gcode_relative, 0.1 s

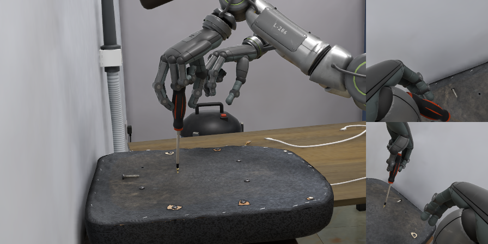R 829 -82 374, 27 41 -87, 70 54 47, 44, tips 18 24 148, 28 86 149, 8 86 149, -12 48 79, -26 47 71. L 890 180 411, 7 4 -100, -87 -48 -8, 35, tips 18 -29 148, 28 -81 149, 8 -82 149, -12 -49 71, -26 -48 65. Camera 677 1450 672, 16 -96 -23, -99 -15 -4

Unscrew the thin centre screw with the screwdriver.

T1 G91 G1 X0.0 Y0.0 Z0.0 A0.0 B0.0 C0.0 S44.3
T2 G91 G1 X4.0 Y-1.0 Z1.6 A0.4 B0.0 C-9.3 S34.8
T2 M100 (ring) 0.0 0.6 2.6
T2 M100 (little) -0.2 -1.2 2.1
